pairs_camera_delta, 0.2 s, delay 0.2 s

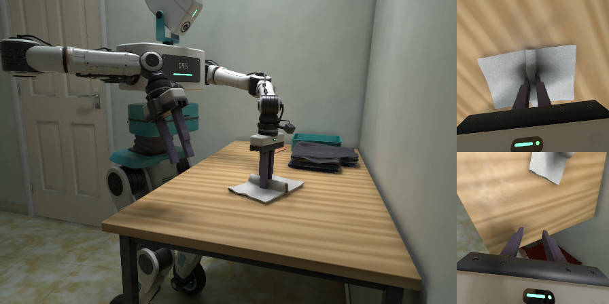R -125 11 805, 32 95 -4, 73 -28 -62, 51. L 123 105 1001, -2 98 21, -65 15 -75, 16. Base. Camera 1120, 2 -98 -22

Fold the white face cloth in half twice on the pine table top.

R: position x=+0 y=+0 z=+0 | L: position x=+0 y=+3 z=+1 rotation rx=+0.5 ry=+0.0 rz=+0.0 grip=-8 | base forward=+0 left=+0 turn_left=+0.0
